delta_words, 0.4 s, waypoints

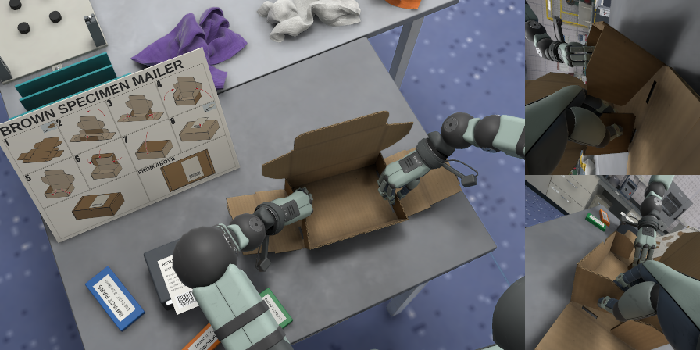R 253 1242 484, -11 96 -25, -95 -17 -26, 0, tips 14 34 104, 18 43 105, 5 45 105, -11 46 104. L 50 1259 479, 2 85 53, -95 19 -26, 0, tips 7 -35 103, 17 -45 106, 4 -44 104, -11 -43 102. Base. Camera 1287, -2 92 40, 100 2 0

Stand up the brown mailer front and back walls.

R left 7 down 19 away 14 tipaway 0 open 1t503530482i498484491m500489494r501491496 L right 2 down 8 near 1 tipnear 1 cw 1t508472486i499520490m500509496r501506497 B500500501
